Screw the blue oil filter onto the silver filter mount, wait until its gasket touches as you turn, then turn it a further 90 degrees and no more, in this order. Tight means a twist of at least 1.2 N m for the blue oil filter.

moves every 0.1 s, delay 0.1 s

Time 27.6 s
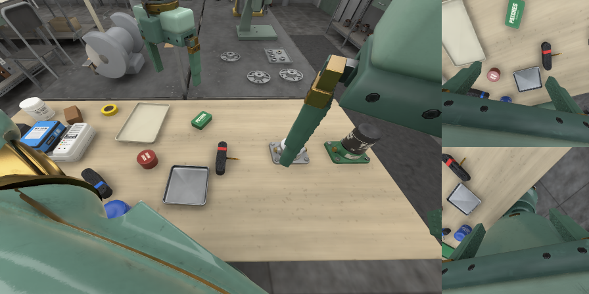C553 R528533262501600500586499448110e596490239 L472551341500600499585500448110e411482305

hold
B500497500
B499488500
R501500499 L501499499 B499476500
B499465500
B498456500
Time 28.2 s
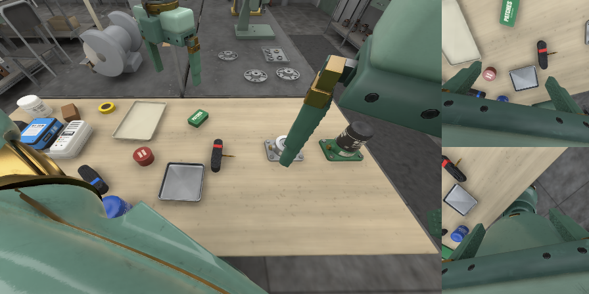C554 R528533262501600499586499448110e596490239 L472552341500600499585500448110e411482305

B498450501
B498444501
B497442500
B497443500
B498445500
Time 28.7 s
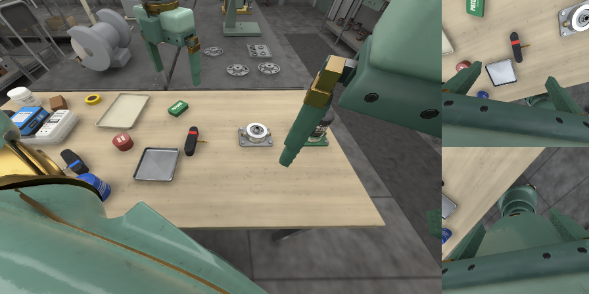C553 R528533262501600500586499448110e594490241 L472551341500600499585500448110e408482307

B498451500
B498459500
B499470500
B499481500
hold
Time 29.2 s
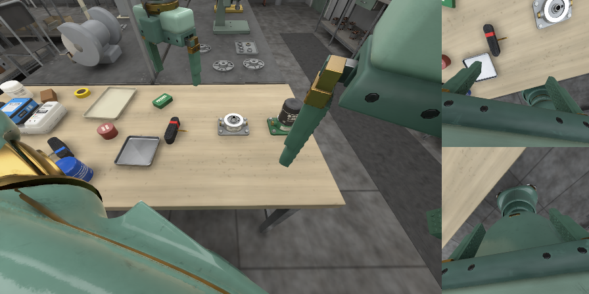C553 R528533262500600500586500448110e596490239 L471551341499600499585500448110e410482305

hold
hold
hold
hold
hold
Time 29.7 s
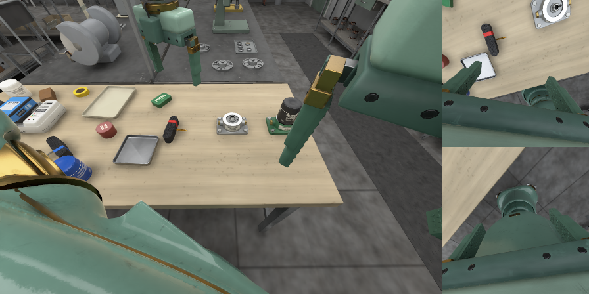C553 R528533262501600500586499448110e596490239 L472551341500600499585500448110e410482305

hold
L490504499500498500500e488509501
L478508499500496500500e476519500
L464512500500494500500e466525495
L455516499500492500500e461528489
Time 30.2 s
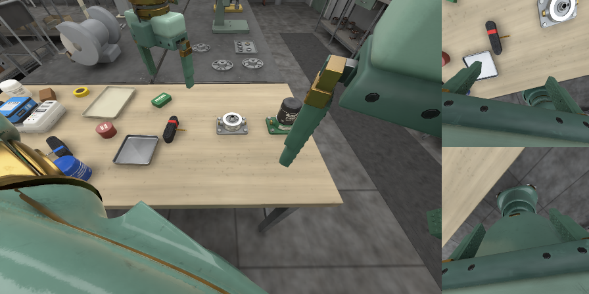C554 R528532262501600500586499448110e596490239 L463554341500600499588500453110e401489304

L452518498500491500500e460531485
L451518497500491501500
L451518496500491501500
L452518494500491501500
L452517490500491501500
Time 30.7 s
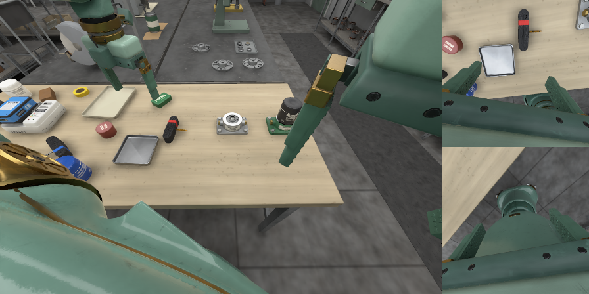C554 R528532262500600500586499448110e596490239 L437564339501600500595499468110e382506292

L452516486500491501500
L453515480500491501500
L454514476500491501500
L457512472500490501500
L460511468499490501500
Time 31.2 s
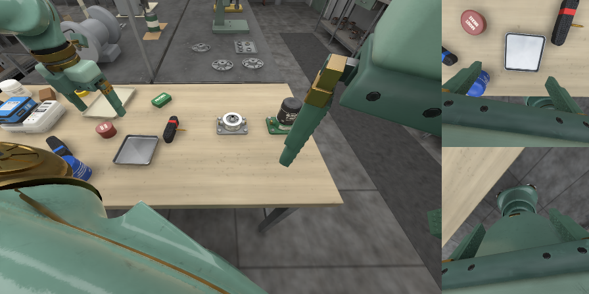C554 R528532262501600499586499448110e596490239 L411573327501600500599499486110e375502268

L462510465499491501500e498497452
L464511465500491501500e499502452
L464514467500491501500e501505456
L464518470500491500500
L468521477499492500500
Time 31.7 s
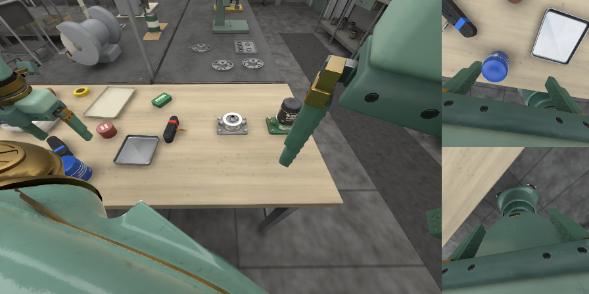C553 R528533262501600500586499448110e596490239 L394580311501600501600499501110e375504244

L473522484499493501500
L480518491500495501500
L486513494500497501500
L493506497
L497501499e499504499
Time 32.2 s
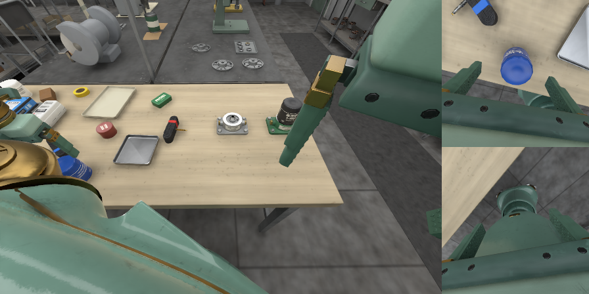C553 R528533262501600500586499448110e596490239 L384589306500600500600500509110e375508239

hold
hold
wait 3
L501499499
hold
hold
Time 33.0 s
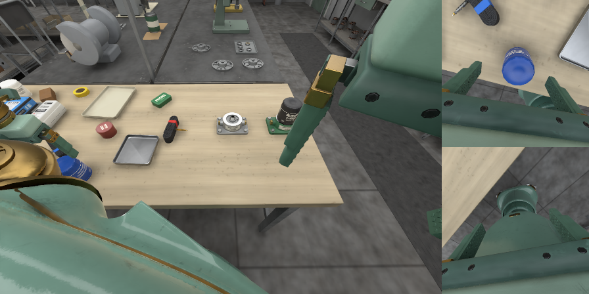C553 R528532262501600500586499448110e596490239 L384588306500600500600500509110e375508238

hold
L503509497
L505519494
L505526495
L503529496e494516504
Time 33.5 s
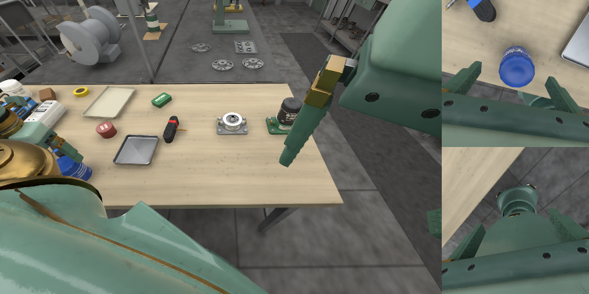C553 R528532262501600500586499448110e596490239 L386596304500600500600500509110e374511239

L502528498e493517505
L500523499e495513506
L500517500e496509505
L500512500
L500506500
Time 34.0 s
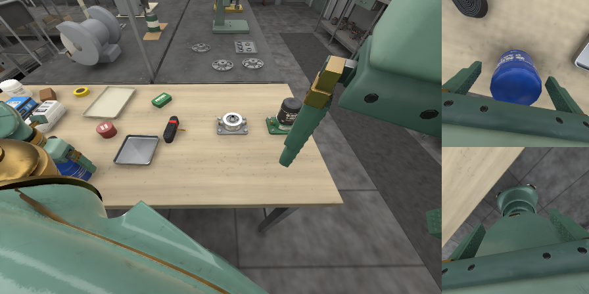C553 R528533262501600500586499448110e596490239 L386608304500600500600500509110e371518242

L500502499
hold
L500499500500500500460
L500499500500500500460
L500500500500500500460
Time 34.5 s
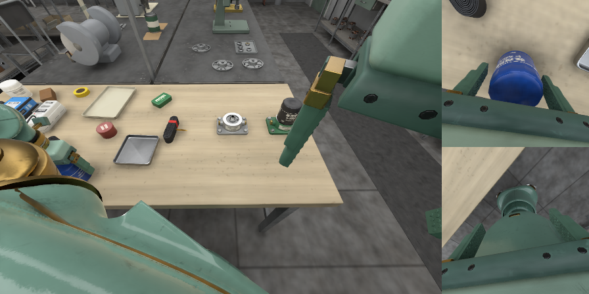C553 R528533262501600500586499448110e596490239 L386608304500600500600500509070e371518242

L500500499500500500460
L500500499500500500460
L500500500500500500490
L500500500500500500490
L500500500500500500490
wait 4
L500488500500499500500
L500476500500497500500
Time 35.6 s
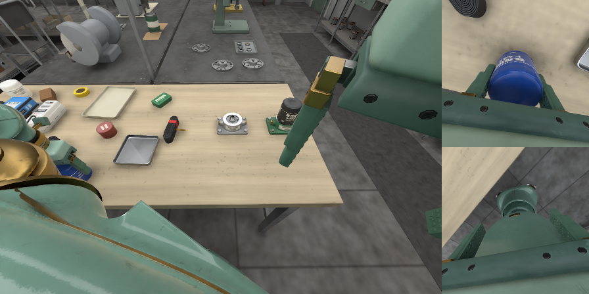C554 R528533262501600500586499448110e596490239 L386606304500600500600500510068e371517242

L500465499500492500500e508482490
L500460499500487500500e510479489
L500465499500487499500e508483491
L500475500500491499500e502503489
L500487500500495500500e498513491
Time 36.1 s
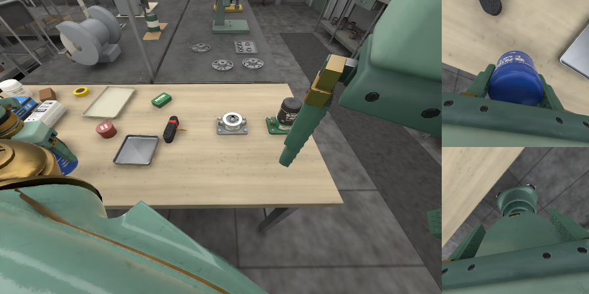C553 R528533262501600500586499448110e596490239 L386590304500600500596500526068e375510236

L500495500
hold
hold
L508499507500498500500
L518498516500496500500
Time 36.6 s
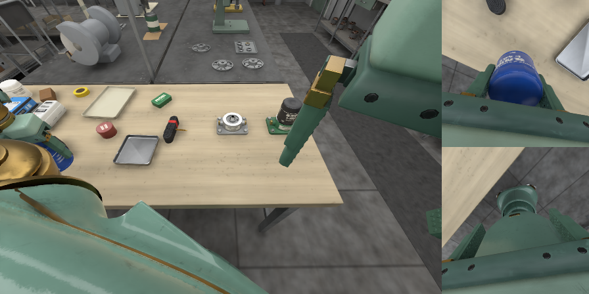C553 R528533262501600500586499448110e596490239 L387588304500600500595500530068e374511237

L530497527500494500500e494493537
L538496534500492500500e494496548
L541495537500490499500e496497554
L542495537501490499500e499500555
L542496537501491500500e502505556
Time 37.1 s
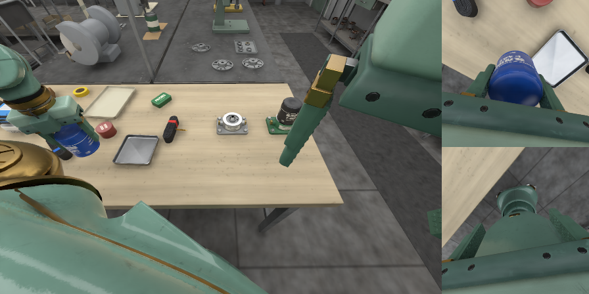C554 R528533262501600500586499448110e596490239 L405586320500600499590501543068e372509263

L542496537501491500500e506512556
L543496537501490499500e509518555
L544496535501490499500e511525554
L546496531501491500500e514534553
L548496528501491500500e519549553
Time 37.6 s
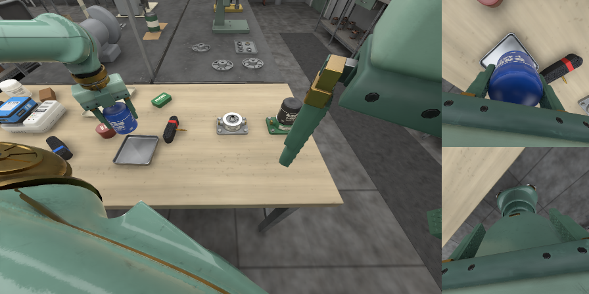C553 R528533262501600500586499448110e596490239 L430585341499600500580501560068e377520293

L550497525500491499500
L551497521500490499500
L553499515500490500500
L555498512501491500500e547530539
L554498507501491500500e543508533
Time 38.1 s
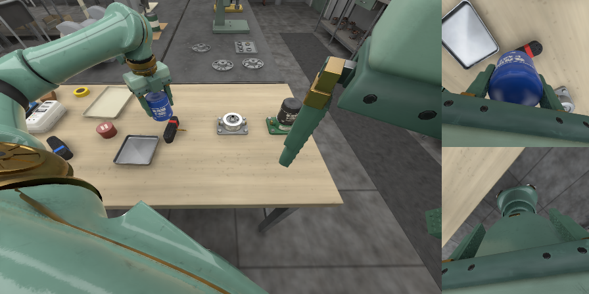C554 R528533262501600500586499448110e596490239 L458585352500600499568501573068e397548318

L552497503501491500500e537490528
L551498500501492500500e533472524
L549498499501492499500e532459520
L545498500501492499500e530457515
L540498500500492499500e533460512
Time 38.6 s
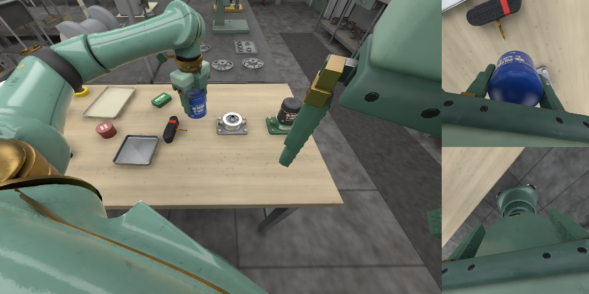C553 R528533262501600500586499448110e596490239 L486584353499600500556501583068e417534331

L533498501500494499500e530468508
L525498501501495499500e523475504
L515498500e515485502
L506498500e505492500
hold
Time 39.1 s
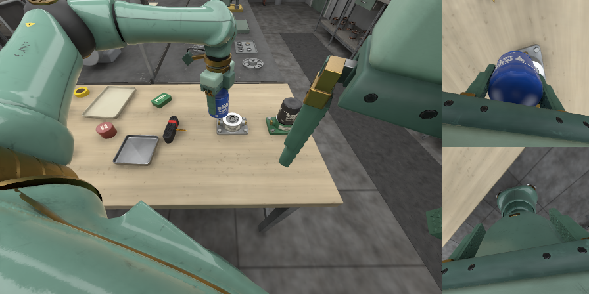C554 R528533262501600500586499448110e596490239 L498584353500600500550500587068e428522334

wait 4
L499499499
hold
L500499499
L500499499
hold
L501499500
L506502502
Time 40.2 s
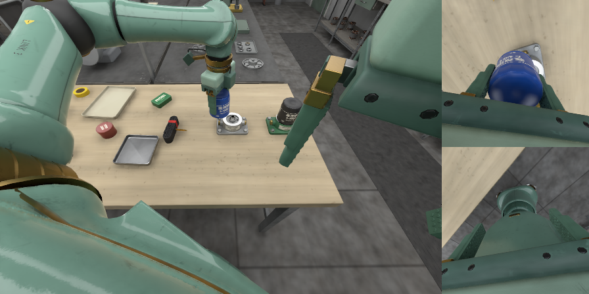C554 R528533262501600500586499448110e596490239 L497584353500600500550500587068e428522334

L512505506
L520509510
L525512512
L522513511
L515513508
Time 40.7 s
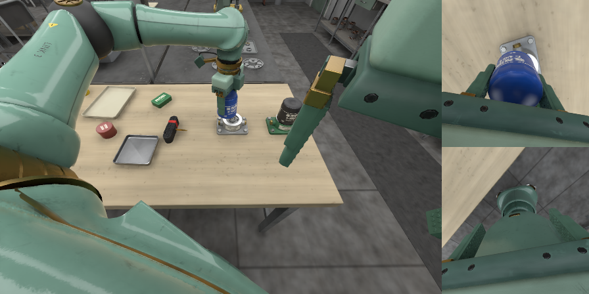C554 R528533262501600500586499448110e596490239 L507590358499600500550501587068e439526336

L507511504
L502510501
L500507500
L500506499
L500504499
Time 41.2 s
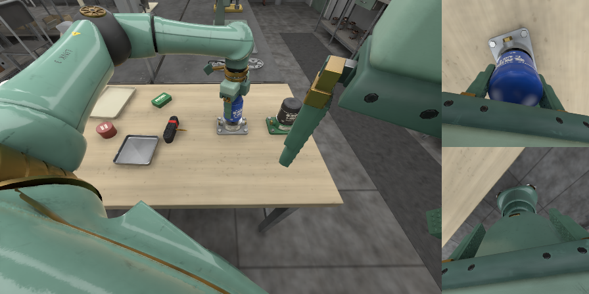C554 R528533262501600500586499448110e596490239 L510596359500600500550500587068e441529336

L500503499
L499503499
L499503500
hold
hold
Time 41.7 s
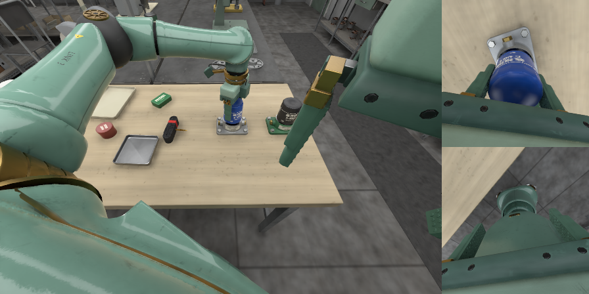C553 R528533262501600500586499448110e596490239 L510597359500600500550500587068e442529337

hold
L499502500500506500500
L499501500500515500500
L499501500500532500500
L499501500500548500500
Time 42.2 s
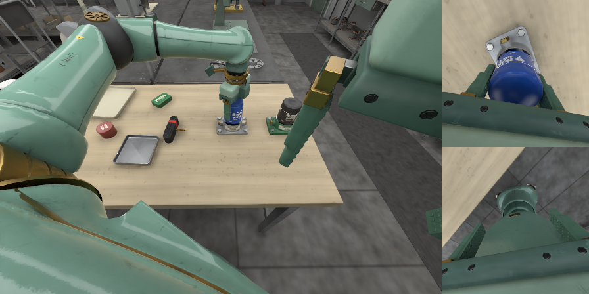C553 R528533262501600500586499448110e596490239 L510597359500600500576500565068e442531337

L499501500500554500500
L499501500500555500500
L499501500501556500500
L499501500501557500500
L499501500501556501500
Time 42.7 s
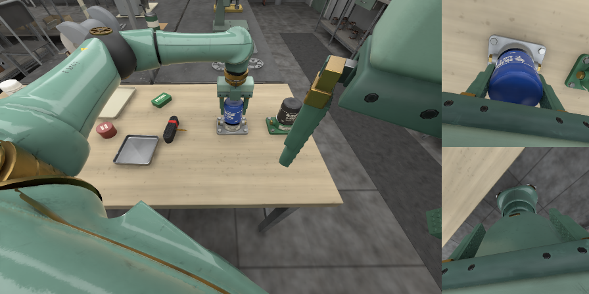C554 R528533262501600500586499448110e596490239 L510597359500600499594500467068e441537336

L499501500501556501500
L499501500501556501500
L499501500501556500500
L499501500501556500500
L499501500501556500500
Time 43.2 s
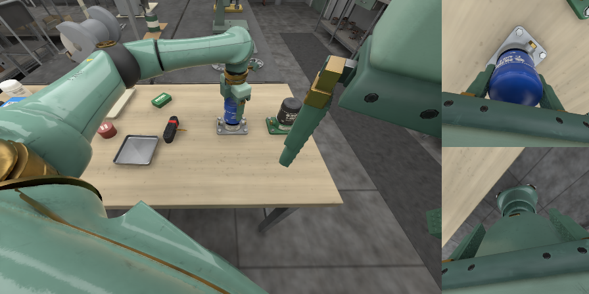C553 R528533262501600500586499448110e596490239 L510597359500600499530499404068e441542336

L499502500501556500500
L499502500501556500500
L499502500501556500500
L499502499501556500500
L499502499501556500500
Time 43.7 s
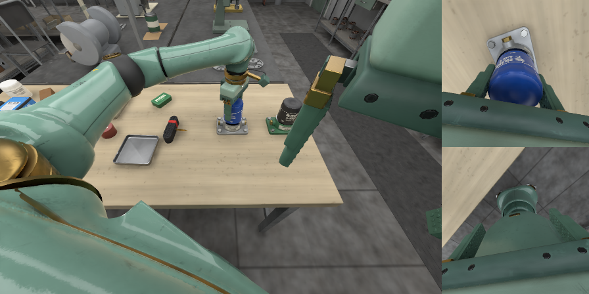C553 R528533262501600500586499448110e596490239 L510597359500600499432499426068e442548336

L499502499501556500500
L499502499501556500500
L499502499501556500500
L499502499501556500500
L499502499501556499500
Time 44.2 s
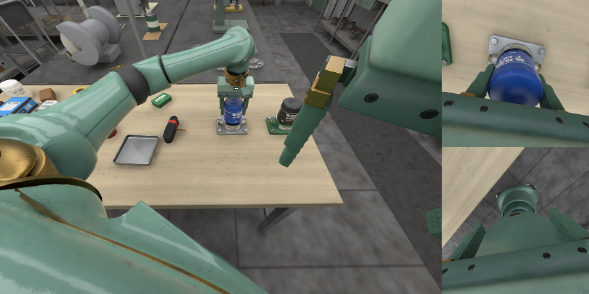C554 R528533262501600500586499448110e596490239 L510597359499600500405500531068e443553334

L499502499501556500500
L499502499501556500500
L499502499500556500500
L499502499500556500500e504517495
L499502499500556500500
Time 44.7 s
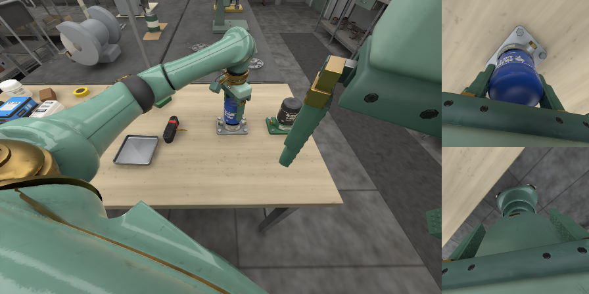C553 R528533262501600500586499448110e596490239 L510597359500600500469500595068e445560333

L499501499500552500500
L499499499500533500500
L498497499500513500500
L498496499
hold
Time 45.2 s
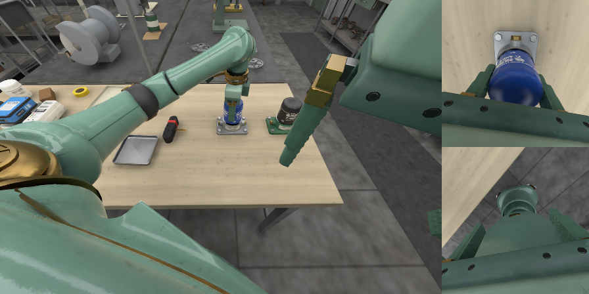C554 R528532262501600499586499448110e596490239 L510597359500600500519500598068e446563331

hold
L499496499500500500516
hold
hold
hold
L500502500500495500500
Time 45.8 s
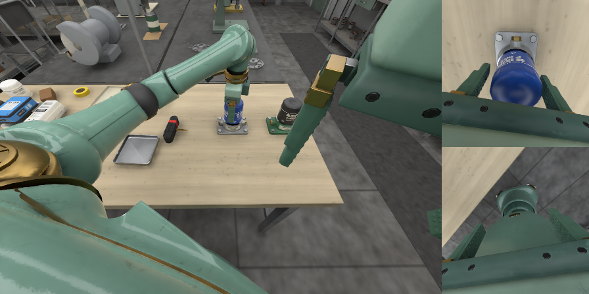C553 R528532262501600500586499448110e596490239 L510596359500600500519500598084e446562332

L500503500500487500500
L500503500500474500500
L500501500500459500500
L500500499500450500500
L499499499500447499500e495491503
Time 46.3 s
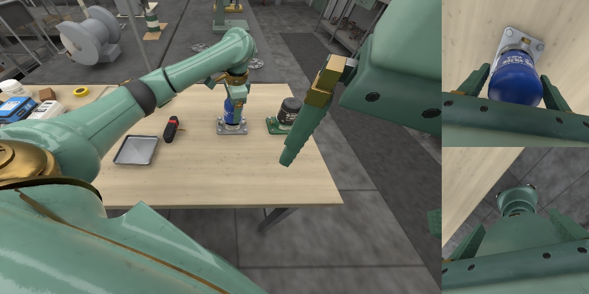C554 R528532262501600500586499448110e596490239 L510597359499600500462500592084e445559333

L499499499500446499500
L500499500500445500500
L500499500500446500500
L500499500500446500500
L500499500500445499500
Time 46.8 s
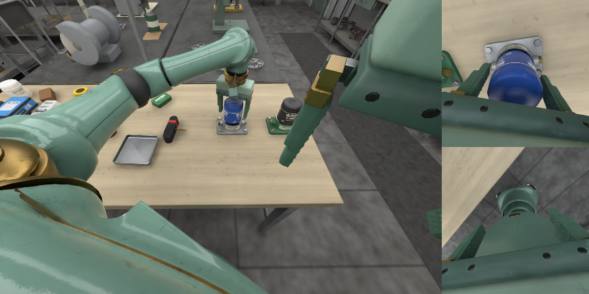C554 R528532262501600500586499448110e596490239 L510597359500600500400500505084e443553335

L500499499500446499500
L500499499500446500500
L500499500500446500500
L500499500500446500500
L499499499500446499500
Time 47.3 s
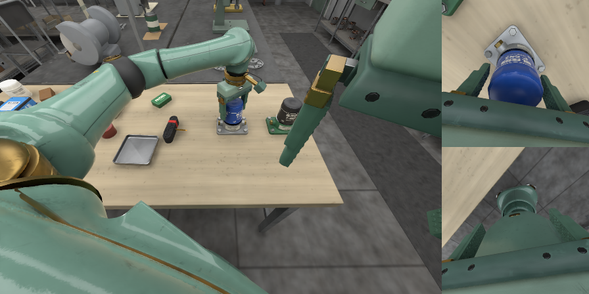C554 R528532262501600500586499448110e596490239 L510597359500600500435500424084e442547336

L499499499500446499500
L500499500500446500500
L500499500499446500500
L500499499500446499500
L500499499500446499500
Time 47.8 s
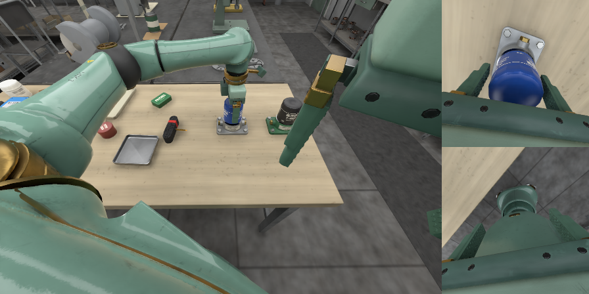C554 R528532262501600500586499448110e596490239 L510597359500600500540500408084e441541336

L500499499500445500500
L500499500499446500500
L500499500500447499500
L500499500500446499500
L499499499500446499500
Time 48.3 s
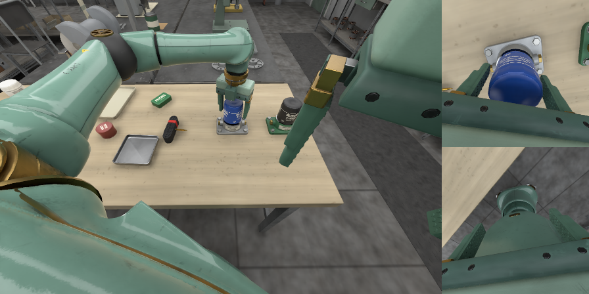C554 R528532262501600500586499448110e596490239 L510597359500600500597500476084e441535337

L500499499500446500500
L500500499500446500500
L500499500500446499500
L500499500500446499500
L500499500500458499500
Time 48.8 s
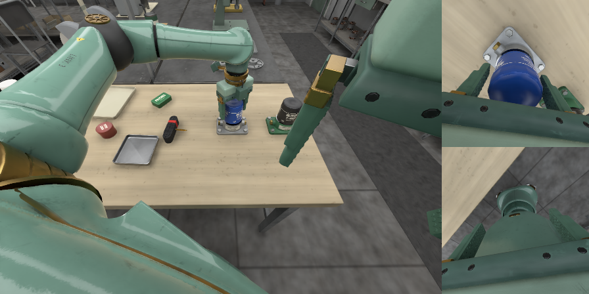C554 R528532262501600500586499448110e596490239 L510597359500600500566500575084e442530336

L500499499500479500500
hold
hold
L499500500500501500460
L499500500500500500460
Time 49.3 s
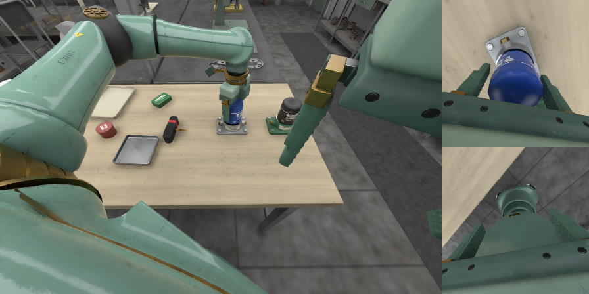C553 R528532262501600500586499448110e596490239 L510597359500600500558500582068e442529336

L500499500500500500460
L500499500500500499490
L500499500500513500490
L500499500500535500490
L500499499500550500500
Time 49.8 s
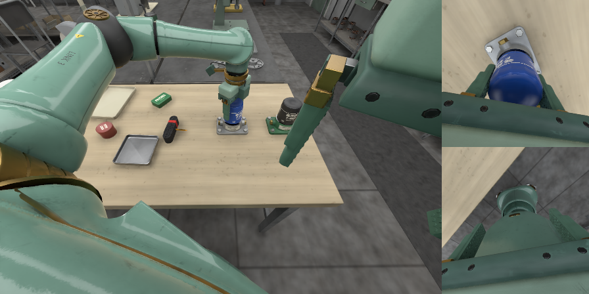C554 R528532262501600500586499448110e596490239 L510597359500600500575500566068e442530336

L500499499500555500500
L500499499500555500500
L500499499500555500500
L499499499500556501500
L499499499500556501500
